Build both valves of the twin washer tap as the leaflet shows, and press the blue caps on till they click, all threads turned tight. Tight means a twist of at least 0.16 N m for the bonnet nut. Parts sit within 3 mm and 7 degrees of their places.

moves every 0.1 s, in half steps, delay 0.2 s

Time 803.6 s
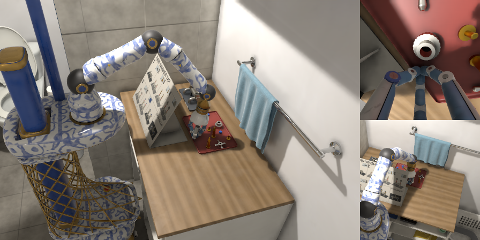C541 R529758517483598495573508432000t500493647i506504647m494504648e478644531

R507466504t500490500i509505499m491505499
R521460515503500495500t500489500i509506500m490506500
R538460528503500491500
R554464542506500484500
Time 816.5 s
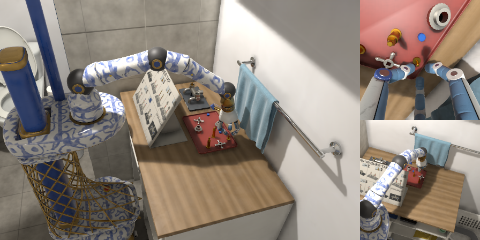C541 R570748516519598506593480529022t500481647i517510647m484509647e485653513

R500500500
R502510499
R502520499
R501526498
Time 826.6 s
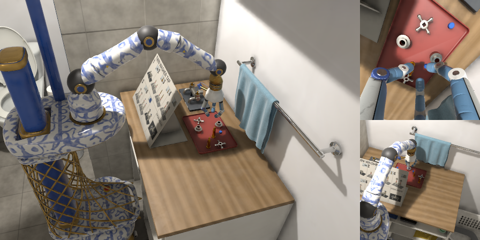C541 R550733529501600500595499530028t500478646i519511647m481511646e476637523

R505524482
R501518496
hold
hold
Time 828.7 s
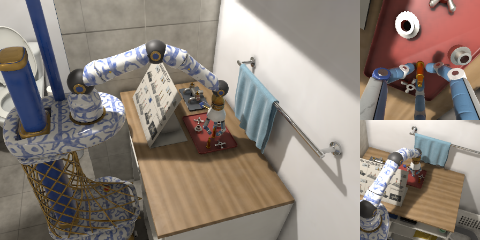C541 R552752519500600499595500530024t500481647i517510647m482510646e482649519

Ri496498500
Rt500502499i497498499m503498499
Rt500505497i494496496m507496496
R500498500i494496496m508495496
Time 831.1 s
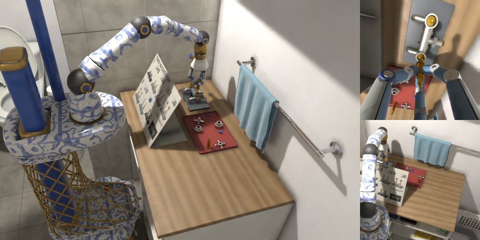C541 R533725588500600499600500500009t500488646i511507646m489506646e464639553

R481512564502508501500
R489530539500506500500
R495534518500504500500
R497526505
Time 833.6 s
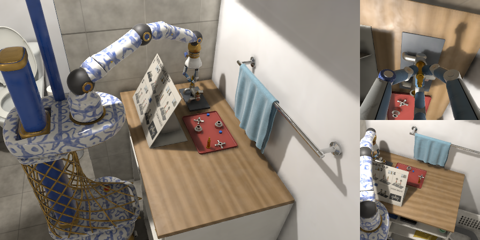C541 R527736608500600499600500493009t500488646i511506645m489506646e464652564

R500500500i492494496m510494494
hold
hold
hold
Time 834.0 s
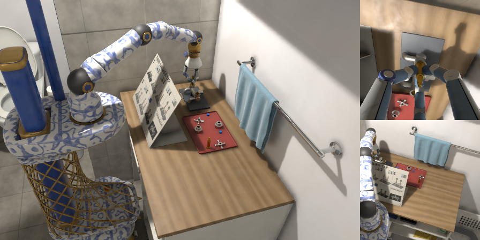C541 R527736608500600499600500493009t500487646i511506645m489506646e464652564

Rt500505498i494496497m507496497
Rt500502499i498499499m502499499
Rt500499500i501500500m499500500
Rt500499500i501501500m499501500
Rt500498500i502501500m498501500
Rt500498500i502501500m498501500
Rt500493500i506503500m494503500
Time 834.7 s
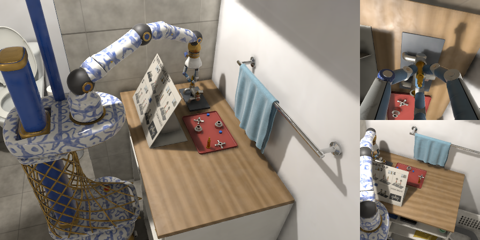C541 R527736608500600499600500493013t500485646i513507646m488507646e464652564

Ri505503500
Rm495503500
hold
Rt500499500
R500498500
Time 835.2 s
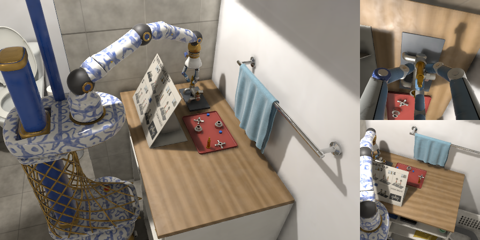C541 R527736608500600499600500493025t500479646i518510646m482510646e464652564

hold
hold
R500496500
R500484500
R500470500
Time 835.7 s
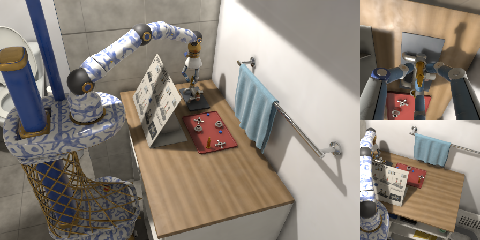C541 R527736608500600499600500493027t500478646i519510646m481510646e464652564

R499454498
R505442490
R521440465
R536452437
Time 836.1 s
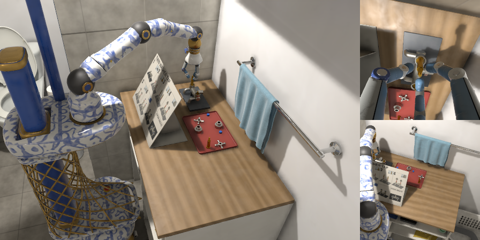C541 R527729608500600499600500493027t500478646i519510646m481510646e463649563

R544478418
R547500405
R543510398
R535514392500500500500
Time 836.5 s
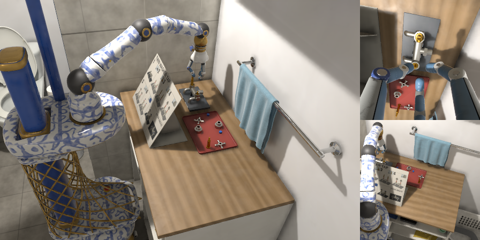C541 R535721594500600500600500493027t500478646i519510646m481510646e465644556

R524514391
R515514389
R509512389
R507512389
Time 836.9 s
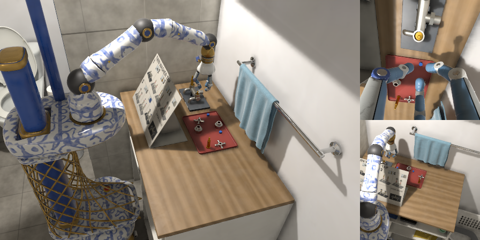C541 R541724571500600500600500493027t500478646i519510646m481511646e469639546

R504514388
R504514388
R504514388
R504514388
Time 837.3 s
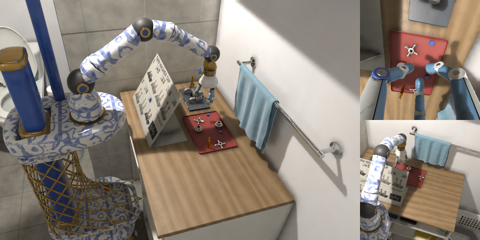C541 R543727547500600500600500493027t500478646i519510646m481511646e470633535

R504514388
R505514392
R505516396
R502518403
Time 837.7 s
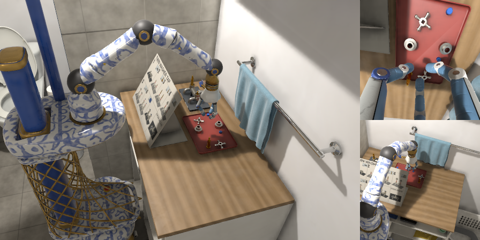C541 R544730523500600500600500493027t500478646i519510646m481511646e471631524

R501522420
R501526441
R501526468
R500524487
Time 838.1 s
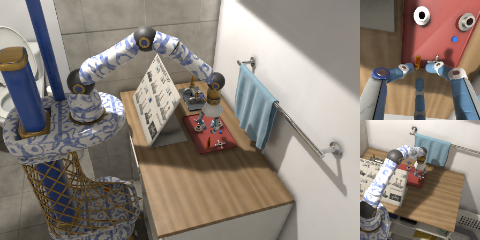C541 R544735504500600500600500493027t500478646i519510646m481511646e474633514

R499514498
hold
hold
R501510502
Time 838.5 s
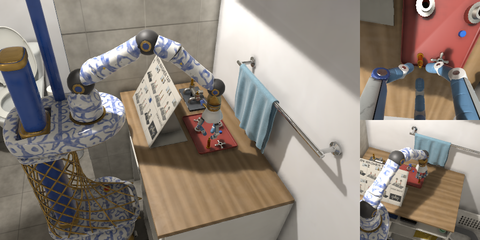C541 R544739501500600500600500493027t500478646i519510646m481511646e476635512

R502524501
R502536499
R499542498
R498540501
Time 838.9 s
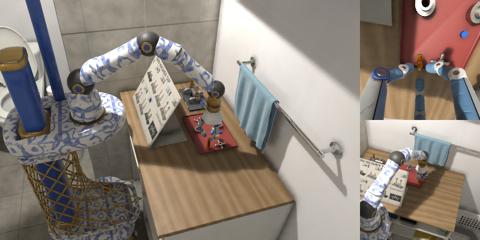C541 R545742501500600499600500493027t500478646i519510646m481511646e477637512

R498534501
R500524500
R500516500
R500508500
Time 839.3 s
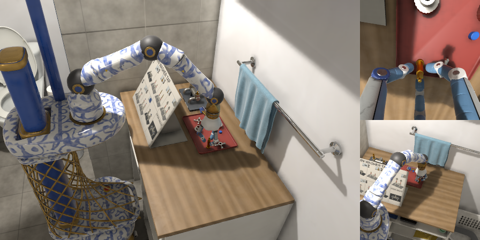C541 R545750501500600500600500493027t500478646i519510646m481511646e479641512

hold
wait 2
Rt500505500i496498500m504498500
Ri492496500m508496500
Rt500505500i497498500m504498500
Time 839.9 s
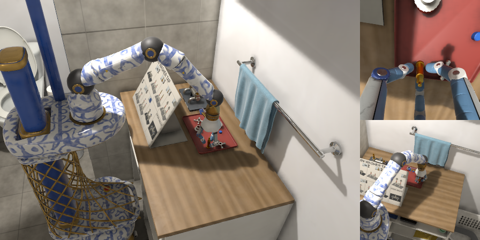C541 R545752501500600500600500493027t500478646i519510646m481511646e480642512

Rt500505500i496498500m504498500
Rt500505500i497499500m503498500
Rt500502499i496498499m504498499
Rt500502500i499500500m501499500
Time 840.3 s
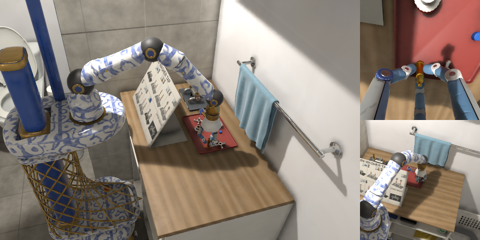C541 R545752501500600500600500493016t500483646i514508646m486508646e480642512

Rt500502499i498499499m502499499
Rt500506498i494496497m506496497
Rt500509496i490494494m511494494
R500494500i490494494
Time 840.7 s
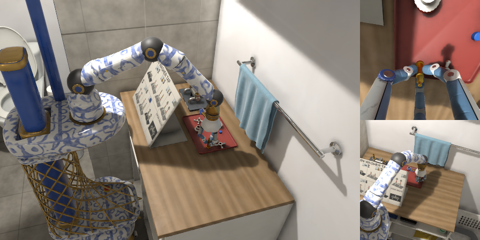C541 R545752501500600500600500493012t500486647i512507646m488507646e480642512

R500482500
R498470509500498500500
R496464528500496500500
R495462552500492500500
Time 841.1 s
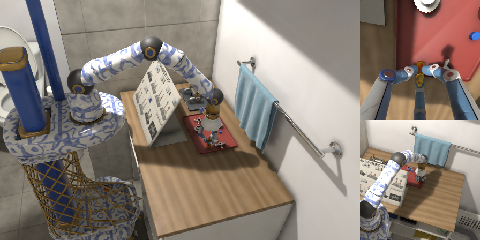C541 R545750501500600500600500493009t500488646i511506646m489506646e479641512

R491464574501488502500
R489468589501486502500
R487472598500486500500
R488472602500486500500
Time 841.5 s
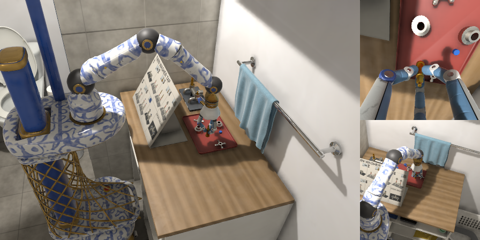C541 R543742514500600500600500500009t500488646i511506646m489506646e476636517

R487474602500484500500
R486474600500484500500
R486474600501486502500
R487474602501486502500
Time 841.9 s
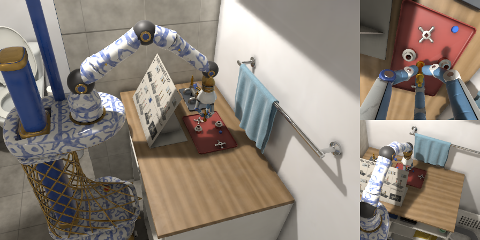C541 R540736536501600499599499512009t500488646i511506646m489506646e472633526

R488476602500486500500
R488476602500484500500
R487476602500484500500
R486476600502486499500
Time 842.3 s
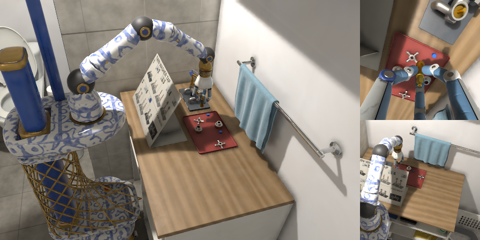C541 R537731557500600499598500522009t500488646i511506646m489506646e469632536

R487478596502486499500
R490486584500486500500
R491498569500490500500
R493508548500494500500
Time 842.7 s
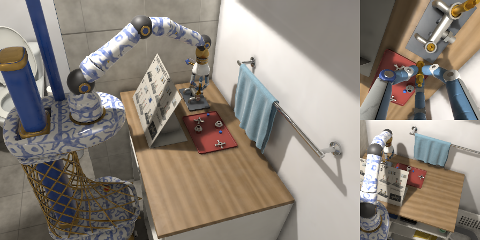C541 R535726578500600499594500533009t500488646i511506646m489506646e467635545

R496516522
R499518504
R500510500502500499500
hold
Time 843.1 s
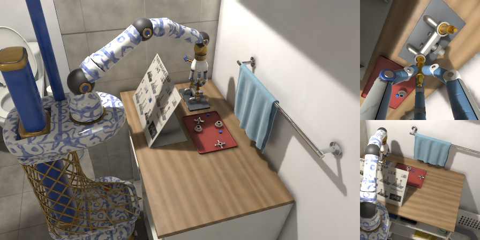C541 R534728587500600499593500536009t500488646i511506646m489506646e467640550

hold
hold
R501500498498498501500
R501504498497494503500
R500508500497494503500
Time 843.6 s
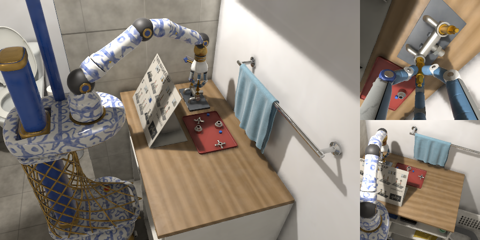C541 R534729587500600500593500536009t500488646i511506646m489506646e467640550

R500510500
R500510500
R500510500
R500510500
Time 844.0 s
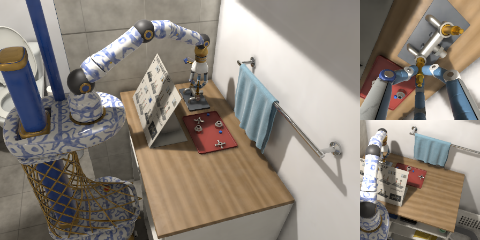C541 R534731587499600497592502539009t500488646i511506646m489506646e468642551

R500510500
R500510500
R500510500
R500510500
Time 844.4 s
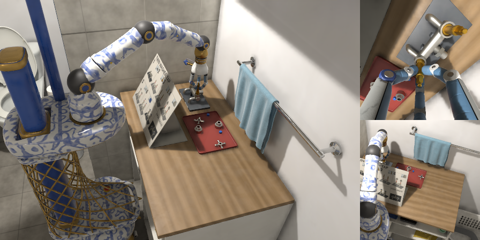C541 R534733587499600497592502539009t500488646i511506646m489506646e469643551

R499510498
R499510498i492494495
R498510501
R498508501
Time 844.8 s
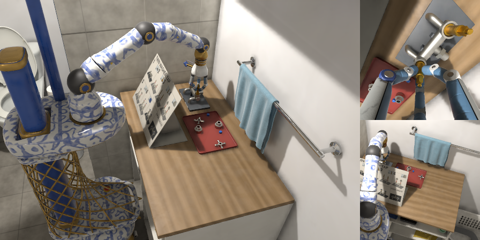C541 R534735587499600497592502539009t500488646i511506646m489506646e469644551

R500498500
hold
hold
hold
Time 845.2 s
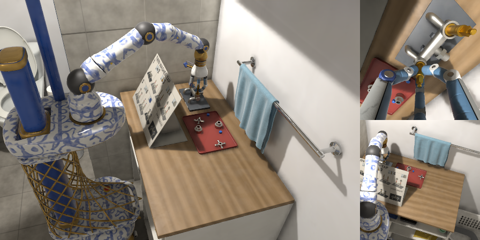C541 R534736587499600498592502539009t500488646i511506645m489506646e469644551

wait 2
Rt500504498i496497498m505497497
Rt500501500i499500500m501500500
Rt500499500i501500500m499500500
Rt500498500i501501500m499501500
Rt500498500i502501500m498501500
Rt500497500i502501500m498501500
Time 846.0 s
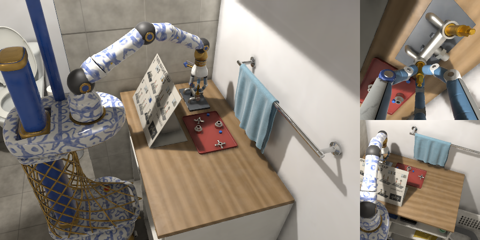C541 R534736587499600498592502539012t500486647i512507646m488507646e469644551

Rt500491500i508505500m492504500
Rt500486500i513507500m488507500
Rt500484500i515509500m486509500
Ri510506501
Rt500494500
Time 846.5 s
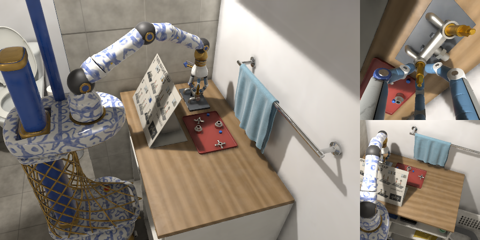C541 R534736587499600498592502539022t500480647i517509646m484509646e469644551

Rm497501500
Ri501501500
hold
hold
hold
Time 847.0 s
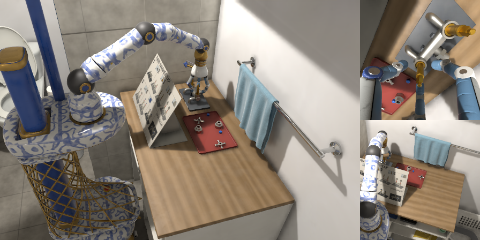C541 R534736587499600498592502539051t500466647i529517647m471517646e469644551

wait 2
R500492500
R500482500
R500468500
R500454500501502498500
R502438493501504496500
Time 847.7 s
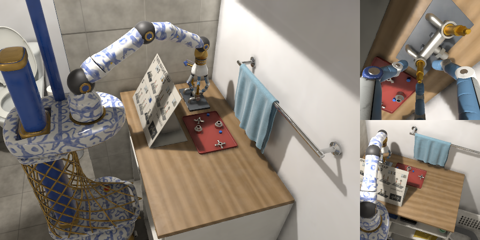C541 R534733587499600498592502539051t500466647i529517647m471517646e469644551

R508426483501506496500
R520442463503508495500
R536480437503508495500
R543514420502508493500
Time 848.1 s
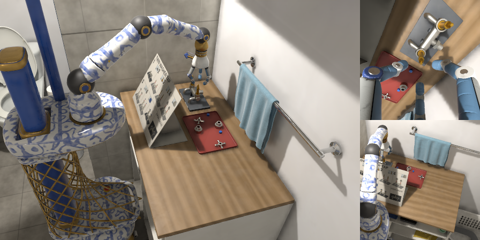C541 R535720584502600499593498536051t500466647i529517647m471517646e466637549

R544534418502508493500
R541542421502508493500
R542546423502508493500
R542546423502508493500
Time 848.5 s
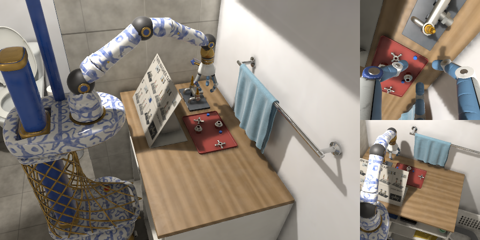C541 R544724568507600500595494530051t500466647i529517647m471517646e468635541

R542546423502508493500
R538546426502508493500
R536546431502508493500
R532546440502506493500
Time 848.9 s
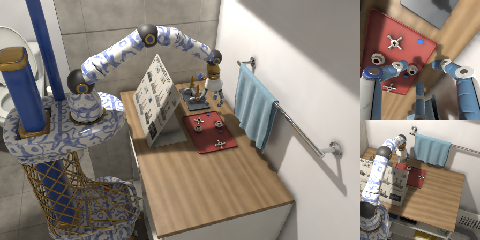C541 R553734551511599501596489524051t500466647i529517647m471517646e474639534

R524544453503504495500
R514536471501504498500
R507528488
R501518498499500498500
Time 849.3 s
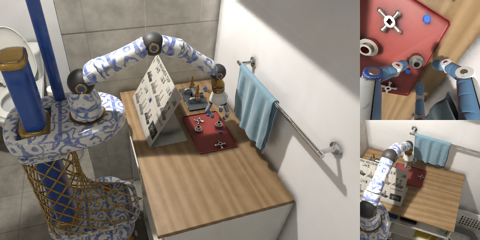C541 R560744540514599503597485520051t500466647i529517647m471517646e479645528

R500508500
hold
hold
R500514500500494500500
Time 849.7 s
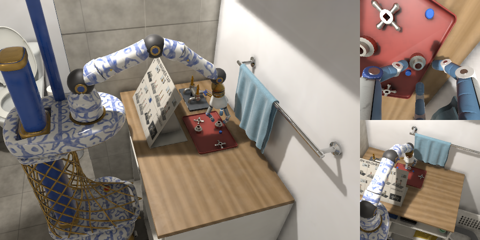C541 R560747539515599503597485520051t500466647i529517647m471517646e480647527

R499528498500488500500
R501538496498486499500
R499540498498488499500
R500532500
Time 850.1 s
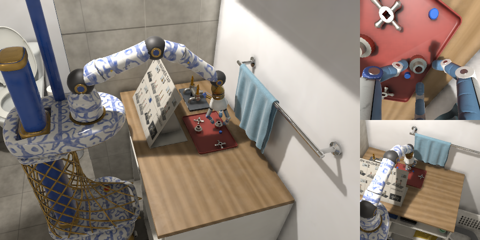C541 R560751539515599503596485525051t500466647i529517647m471517646e481649527

R500522500500498500500
hold
hold
hold
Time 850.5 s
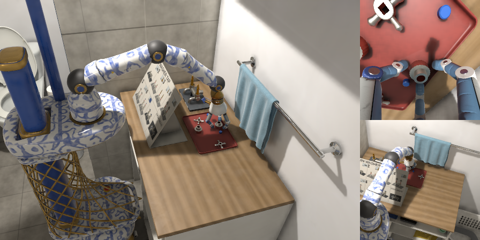C541 R560757539515599503594485529051t500466646i529517647m471517646e483653527

hold
Rt500505500i495497500m504498500
R500502500t500510500i491495500m509495500
Rt500503499i495497499m504498499
Rt500507498i490494497m510494497
Rt500512496i485491494m515492494
Rt500513496i485491494m515492494
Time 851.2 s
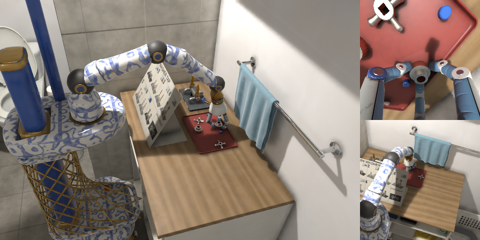C541 R560757539515599503594485529037t500473646i523514647m477513646e483653527

hold
hold
hold
hold
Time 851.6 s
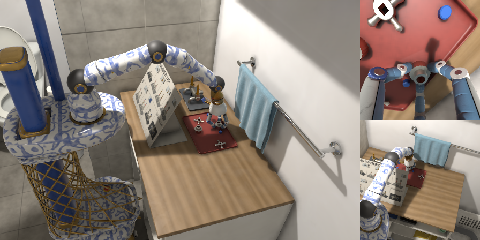C541 R560757539515599503594485529033t500475646i521512646m479512645e483653527

R498484501
R495466504
R482456518
R467454535500498500500
R449454553
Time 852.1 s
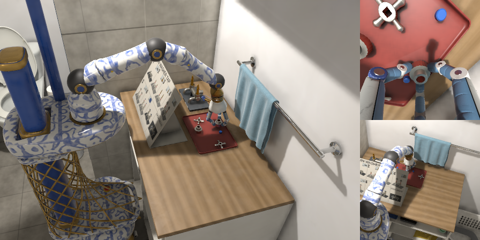C541 R560753539516599503594484529033t500475646i521512646m479512645e482650527

R437454563501498502500
R433456568
R433460570499498502500
R431460571499496502500
